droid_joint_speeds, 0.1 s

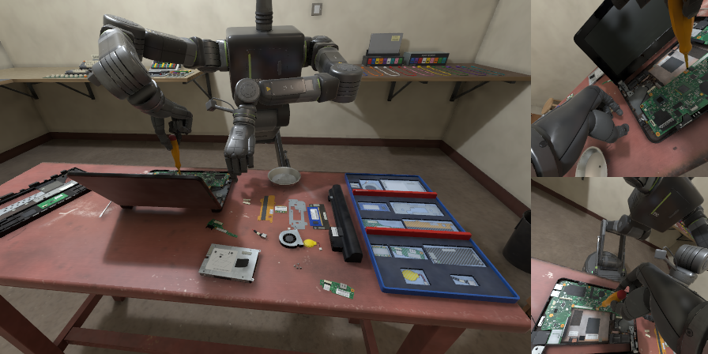R joints 118 40 -120 64 137 -110 -125, 491 -318 144, -9 -8 -99, -85 52 4, 7, tips 15 31 124, 15 61 126, 7 45 63, -10 43 56, -22 41 51. L joints 90 -2 -90 83 45 -75 70, 521 -161 44, 0 0 -100, -94 34 0, 9, tips 15 -30 125, 15 -64 126, 6 -43 75, -10 -40 66, -21 -39 60. Torso joints 174. Base. Camera 1098 -164 399, -83 12 -54, 16 99 -2

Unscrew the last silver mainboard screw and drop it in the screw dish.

[0.09, 0.67, 0.13, 0.47, 0.26, 1.01, 1.63, 1.00, 0.000, 0.000, 0.000, 0.000, 0.000, 0.000, 0.000, 0.000, 0.000, 0.000, 0.000, 0.000, 0.000, 0.000, 0.000, 0.00, 0.01, 0.00, 0.01, 0.00, 0.00, 0.00, 0.90, 0.000, 0.000, 0.000, 0.000, 0.000, 0.000, 0.000, 0.000, 0.000, 0.000, 0.000, 0.000, 0.000, 0.000, 0.000, 0.000, 0.000, 0.000, 0.00]
